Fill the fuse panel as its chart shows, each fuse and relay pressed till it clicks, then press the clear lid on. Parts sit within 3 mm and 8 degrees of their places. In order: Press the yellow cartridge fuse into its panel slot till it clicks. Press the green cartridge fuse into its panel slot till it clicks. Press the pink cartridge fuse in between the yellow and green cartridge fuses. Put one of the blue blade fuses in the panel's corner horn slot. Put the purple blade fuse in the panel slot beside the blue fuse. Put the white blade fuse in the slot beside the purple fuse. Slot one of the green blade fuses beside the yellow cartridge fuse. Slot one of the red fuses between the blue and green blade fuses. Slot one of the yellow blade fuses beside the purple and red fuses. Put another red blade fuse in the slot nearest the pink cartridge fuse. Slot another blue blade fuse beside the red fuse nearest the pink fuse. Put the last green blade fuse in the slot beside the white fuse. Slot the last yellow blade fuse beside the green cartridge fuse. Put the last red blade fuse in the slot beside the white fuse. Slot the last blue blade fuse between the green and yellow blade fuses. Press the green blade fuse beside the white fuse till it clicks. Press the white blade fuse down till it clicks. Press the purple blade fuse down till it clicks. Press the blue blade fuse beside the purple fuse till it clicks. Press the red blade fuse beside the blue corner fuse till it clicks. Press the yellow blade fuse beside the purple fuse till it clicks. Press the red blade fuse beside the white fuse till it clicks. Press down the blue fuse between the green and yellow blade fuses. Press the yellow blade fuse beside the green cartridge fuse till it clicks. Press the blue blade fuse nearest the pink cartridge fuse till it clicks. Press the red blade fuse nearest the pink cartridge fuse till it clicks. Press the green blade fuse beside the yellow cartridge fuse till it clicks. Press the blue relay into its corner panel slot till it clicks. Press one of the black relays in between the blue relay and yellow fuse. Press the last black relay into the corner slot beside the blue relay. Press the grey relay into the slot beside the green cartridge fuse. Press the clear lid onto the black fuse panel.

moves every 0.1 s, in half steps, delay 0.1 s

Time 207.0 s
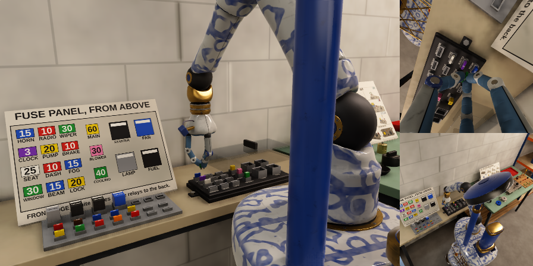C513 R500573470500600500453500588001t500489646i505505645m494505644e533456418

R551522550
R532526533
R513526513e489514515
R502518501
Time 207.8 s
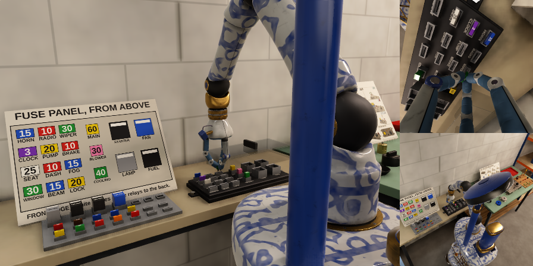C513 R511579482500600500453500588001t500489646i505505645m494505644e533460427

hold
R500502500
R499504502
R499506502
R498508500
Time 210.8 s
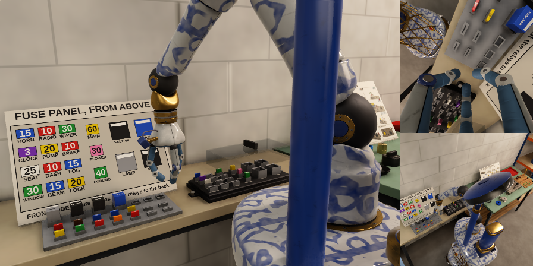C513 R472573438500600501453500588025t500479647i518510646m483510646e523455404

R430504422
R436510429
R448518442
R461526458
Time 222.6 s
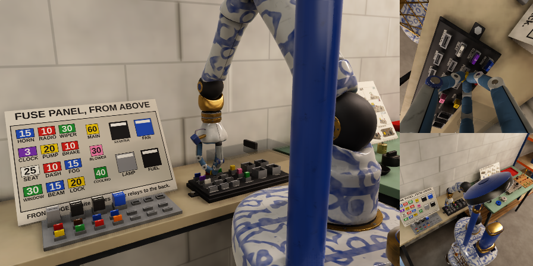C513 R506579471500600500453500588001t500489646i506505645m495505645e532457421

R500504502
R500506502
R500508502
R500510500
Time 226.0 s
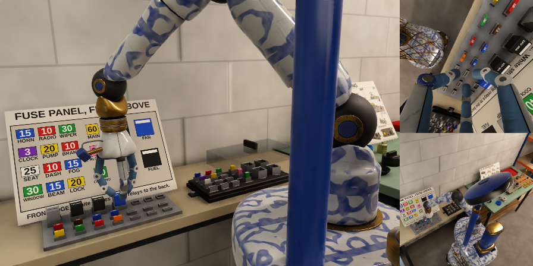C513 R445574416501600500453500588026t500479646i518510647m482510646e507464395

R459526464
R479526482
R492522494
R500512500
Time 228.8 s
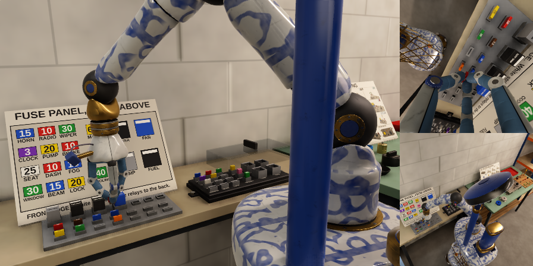C513 R447573417499600500453500588002t500489646i506505644m494505644e508463396

R584496571
R582500569i490486491m510488492
R582500569
R582500569
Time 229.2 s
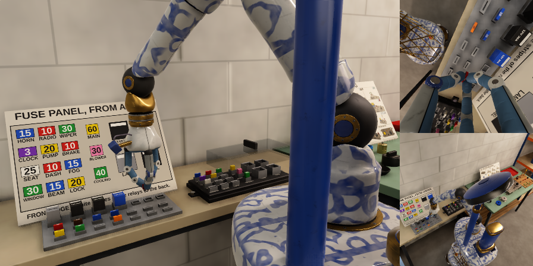C513 R466573433499600500453500588002t500489646i506504644m494505644e520456403

R582500571
R582500569t500517490m509487492
R582500569500500498500
R582498569
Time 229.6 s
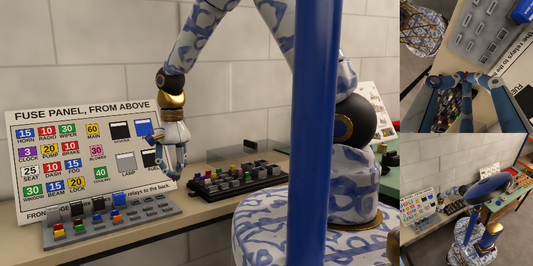C513 R484573448500600500453500588001t500489646i506504644m494504644e528454408

R582498569i491486491m508488492
R584500569
R582502569
R577504566t500518490i492486492m508488493
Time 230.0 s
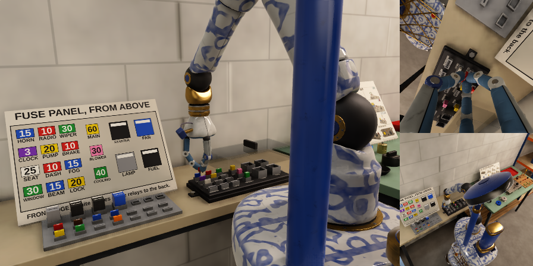C513 R501573463500600500452500588002t500489646i506504644m494504644e534453414

R572508563
R559518550
R541526536t500518489m507487493
R521526518
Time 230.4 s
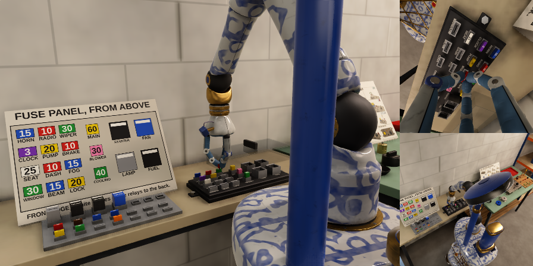C513 R513576474500600500453500588002t500489646i506504645m494504644e537455420

R507522504i493485492m506487493
hold
R500504500
hold
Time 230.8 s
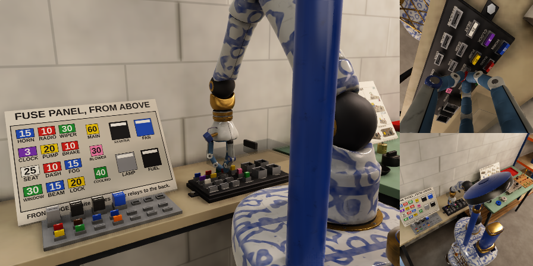C513 R514579475500600500453500588002t500489646i506504645m494504644e536457423

hold
R499502502
R499504504t500519489i493486493m505487494
R499506504
R500506500
R500510500
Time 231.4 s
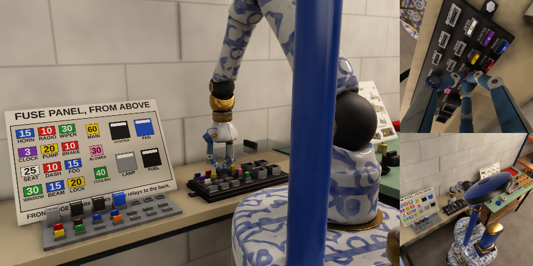C513 R514580476500600500453500588002t500489646i506504645m493504645e536457424

R500512500
R500514500
R500516500
hold
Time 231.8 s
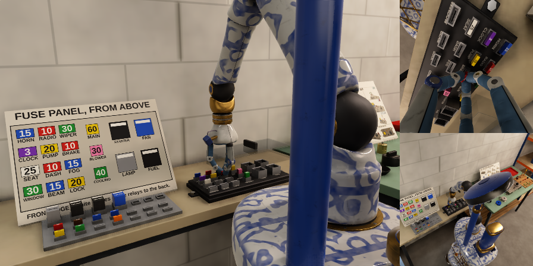C513 R514582476500600500453500588002t500488646i506504645m493504645e535458425

hold
hold
R500506500t500510495i496494497m503494498
R500504500t500499500i499500500m501500500
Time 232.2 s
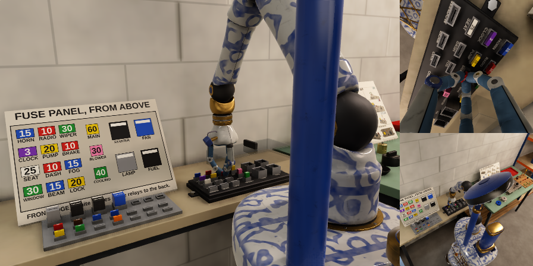C513 R514582476500600500453500588002t500488646i506504645m493504644e535458425

R500500500i501500500m499500500
R500492500t500499500i502501500m498501500
R498478499t500499500i502501500
R492464494t500498500i503501500m497501500
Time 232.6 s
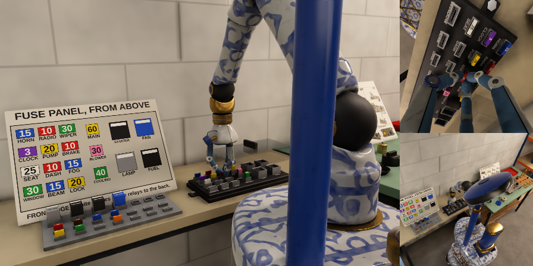C513 R514581476500600500453500588006t500486647i508505645m492505645e535458425

R468460477t500493500i509504501m492504501
R442464456t500494500i509505501m492505501e486484456
R421478443m493504501
R411490435i504502501
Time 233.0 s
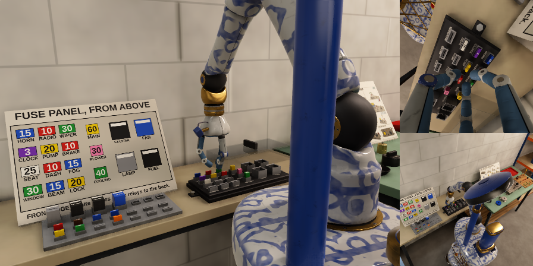C513 R503573468500600500453500588022t500480647i516509646m484509646e533454416

R409498435
R408500433
R408500433i501501500
R408500431
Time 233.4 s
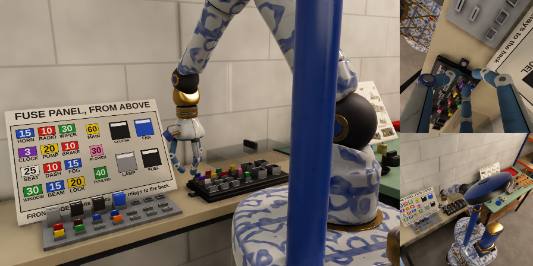C513 R486573455501600500453500588025t500479647i518510647m482510646e528455412

R408498433
R408500433
R408500433
R408500433
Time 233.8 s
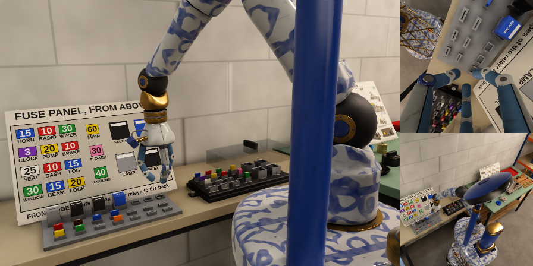C513 R467573441501600500453500588026t500479647i518511647m482510646e520457406

R408500433
R410500433500500502500
R411504435
R416508440
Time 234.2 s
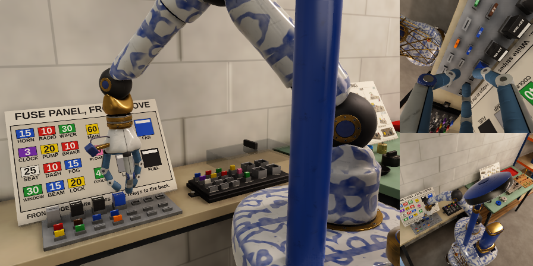C513 R448573426501600500453500588026t500479647i518511647m482510646e511462401

R431518450
R450526462
R473528480e474524487
R490524492
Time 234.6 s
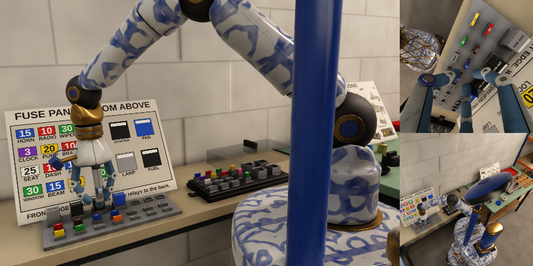C513 R435577416501600500453500588026t500479647i518511647m482510646e501470397

R498514499
hold
hold
hold
R502514500t500505500i496497500m503498500
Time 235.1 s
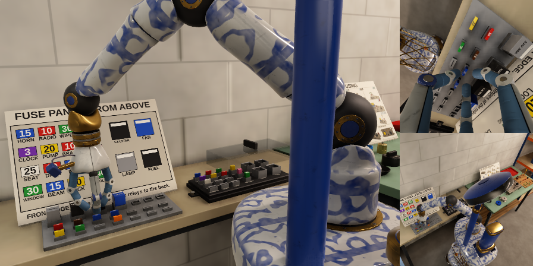C513 R434580416500600500453500588026t500479647i518511647m482510646e499472396

R500526500
R500528500t500505500i496497500m504498500
R500520500t500505500i495498500m504498500
Rt500505500i495498500m504498500
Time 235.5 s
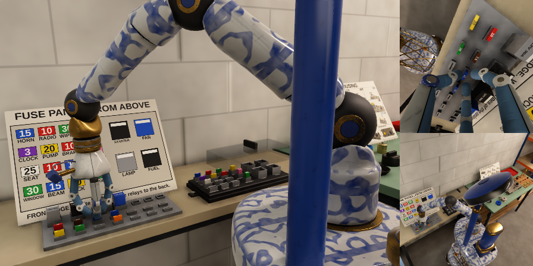C513 R434584416500600500453500588018t500484647i515508647m485509646e498474397

Rt500505500i495498500m504498500
R500500502t500505500i495497500m504498500
Rt500501499i499499499m501499499
Rt500507496i492494495m507495496
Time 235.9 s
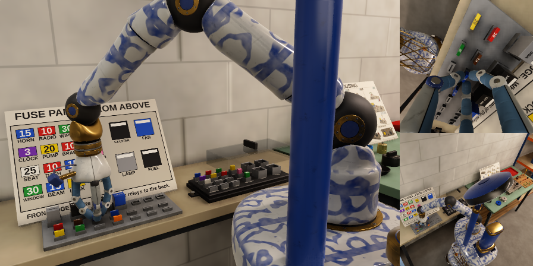C513 R434586416500600500453500588009t500489647i511507647m489507647e497474397

R500500500t500513492i485490489m514491490
Rt500517490i481488486m518489487
Rt500517490i486489489m513490490
Ri488489491m512490492
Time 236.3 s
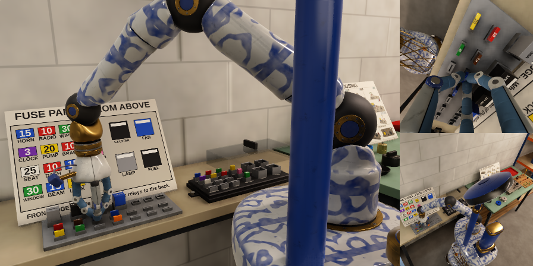C513 R434586416500600500453500588002t500490646i505505644m494505644e497474397

R500496500t500516491
R500480500m511489492
R505462503
R526446516
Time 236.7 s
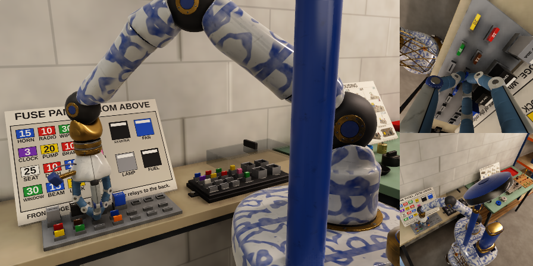C513 R434584416500600500453500588002t500490646i505505644m494505644e498473397

R550442531i485489489m514490490
R574456546
R591476555
R599490561
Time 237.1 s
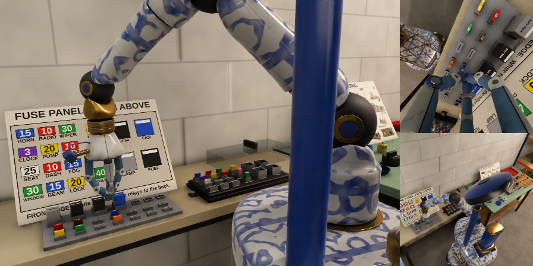C513 R446573423499600500453500588001t500490646i505505644m494505644e510462399

R600498561
R599500561
R600500561
R600500561
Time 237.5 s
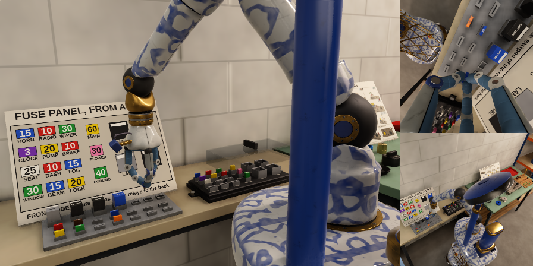C513 R464573435499600500453500588001t500490646i505505644m494505644e519457403

R599500561
R599500561500500498500
R599500561
R598500559
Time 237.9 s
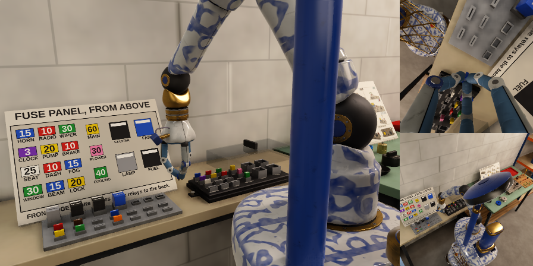C513 R488573450499600500453500588001t500490646i505505644m494505644e531453409

R598500559
R596502560
R589506557
R574516546
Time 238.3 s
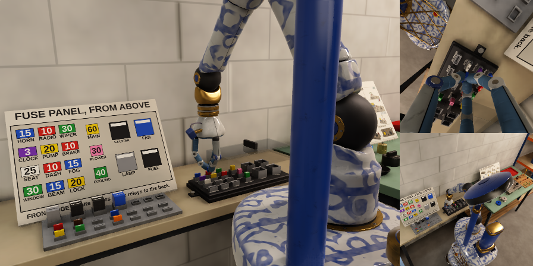C513 R505573461499600500452500588001t500490646i505505644m494505644e537452412

R557526534
R531528517
R510524506
R500516500
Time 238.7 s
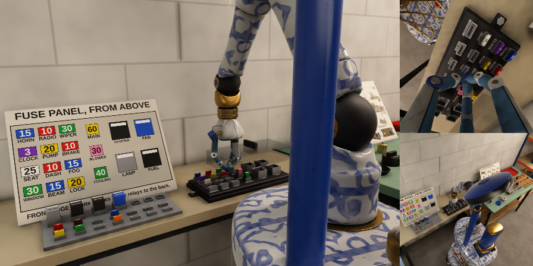C513 R518578469500600500453500588001t500490646i505505644m494505644e538454419

hold
hold
hold
hold
R502504500
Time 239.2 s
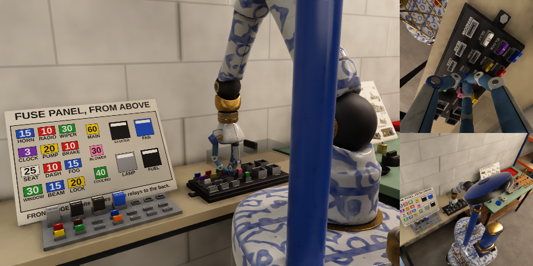C513 R518579469500600500453500588001t500490646i505505644m494505644e538454419

R502510500
R500514500
R500514500
R500512500
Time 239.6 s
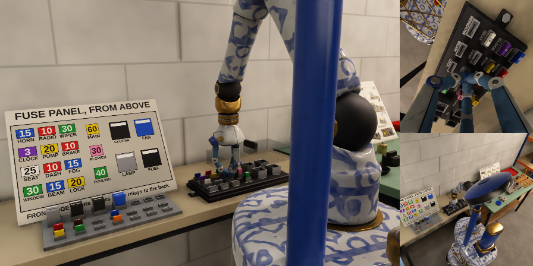C513 R518581469500600500453500588001t500490646i505505644m494505644e537455421

R500514500
R500514500
hold
hold
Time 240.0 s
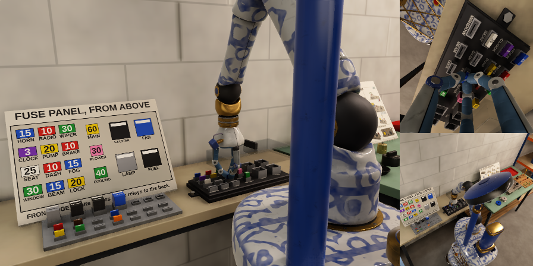C513 R518583469500600500453500588001t500490646i505505644m494506644e537456421

R500506500t500512494i489492492m510492493
R500502500t500504498i496497498m504497498
R500500500t500499500i501500500m499500500
R500494500t500499500i501500500m499501500
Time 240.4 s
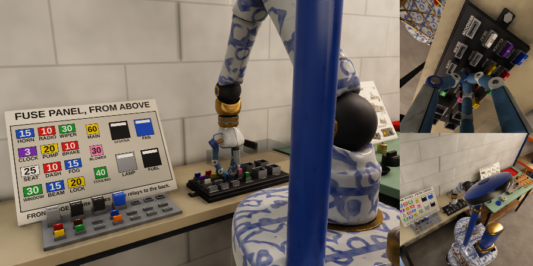C513 R518582469500600500453500588003t500489646i506506644m494506644e537456421

R498478500t500499500i501501500m498501500
R493464496t500498499i502501499
R470460478t500494499i506503500m495502500
R443464458t500492500i509503501m493503501
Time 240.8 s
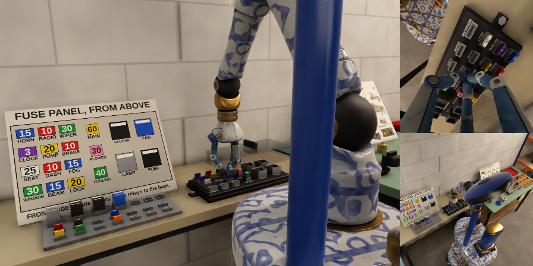C513 R515576467500600500453500588009t500486646i508507644m491507644e538453416

R421476444i509503502m492503502
R412490438
R407498436m496501501e464502469
R408500433i502501501
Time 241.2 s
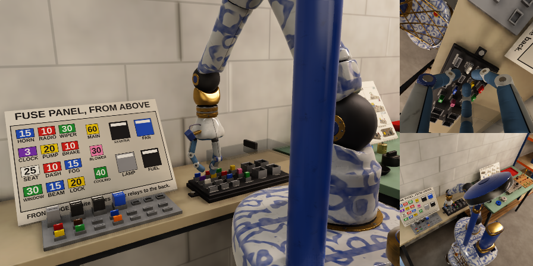C513 R500573456500600501453500588023t500480646i516510646m484510646e535452411

R408498433
R409498437
R409500437
R409500435
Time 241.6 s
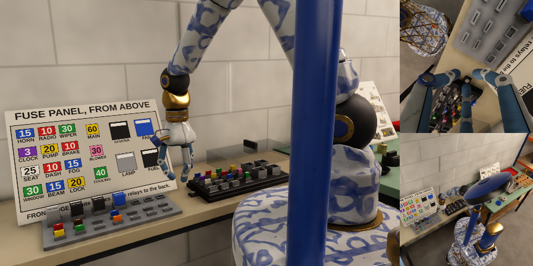C513 R481573442501600500453500588025t500480646i518511647m482510646e527453405

R409500435
R409500435
R409500437
R407500436
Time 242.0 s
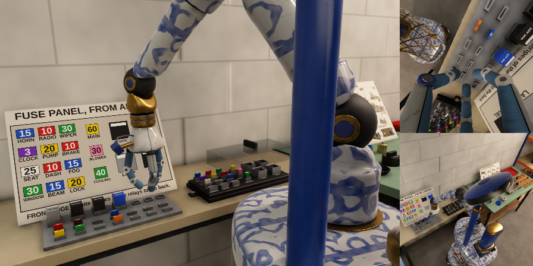C513 R461573428501600500453500588025t500480646i518511647m482510646e518457401

R409500435
R409500435
R411504437
R416510441
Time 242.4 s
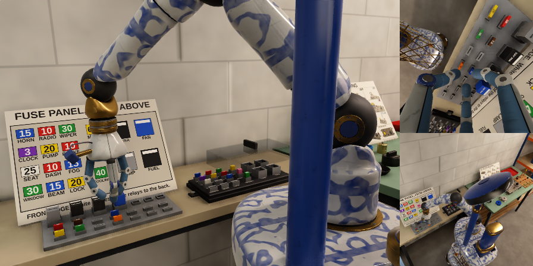C513 R442573414501600500453501588025t500480646i518511647m482510646e508463396

R434518454
R451526466
R473528480
R490524492500500502500
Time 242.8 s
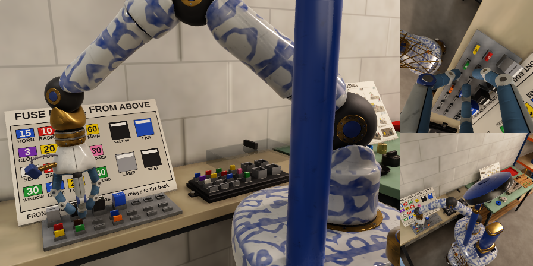C513 R429578404501600500453501588025t500480646i518511647m482510646e499472392

R498514500
hold
hold
hold
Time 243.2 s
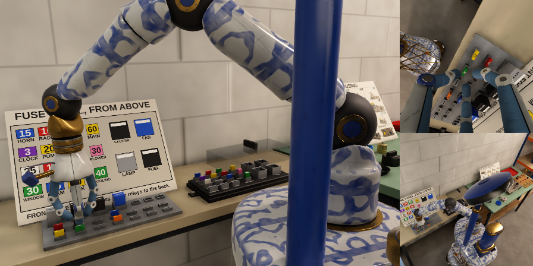C513 R429580404500600500453500588025t500480646i518511647m482510646e497474392

R502512500t500502500i498498500m501499500
R502524500t500504500i496497500m503498500
R500528500i496497500
R500520500t500504500i496497500m504498500
R502510500t500504500i495497500m504498500
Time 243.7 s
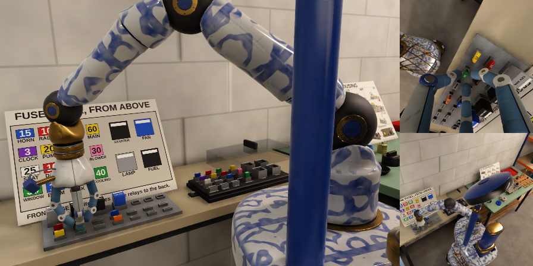C513 R429584404500600500453500588019t500483646i515509647m484509646e495475392

Rt500504501
R500500500t500504501i495497500m504498501
Rt500505500i495497500m504498500
Rt500501500i497498500m504497500
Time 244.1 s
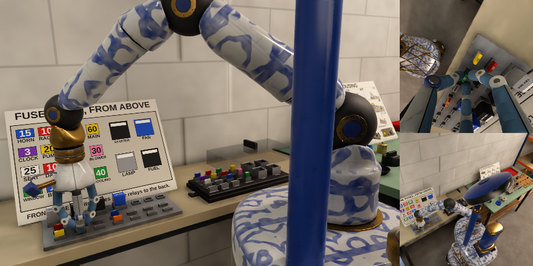C513 R429586404500600500453500588010t500487647i511506647m488507647e495476392

Rt500506496i493496495m507495495
Rt500512493i486491490m514491491
Rt500518490i481488486m518489487
Ri485488489m514490490
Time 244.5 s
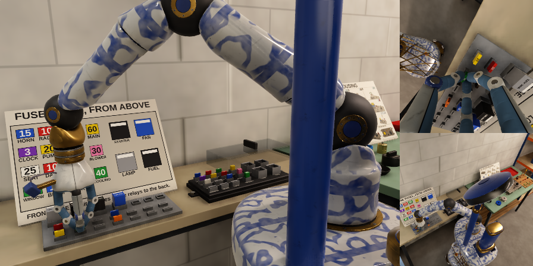C513 R429586404500600500453500588003t500489646i506505645m493505645e495476392

R500496500
R500482500
R504466501i486487489m512490491
R521448511
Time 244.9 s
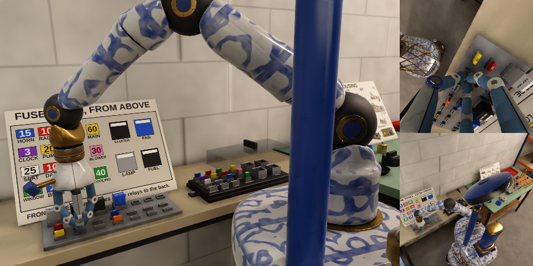C513 R429584404500600500453500588001t500489646i505505645m493505645e496475392

R541440525
R565454542i487486489m512489491e551448509
R582474553e554452512
R589488557
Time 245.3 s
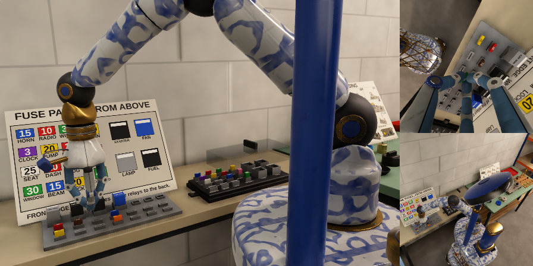C513 R437574409500600500453500588001t500489646i505505645m493505645e504466393

R592496559
R594500560i488485489m511489491
R594500558
R593500556500500498500
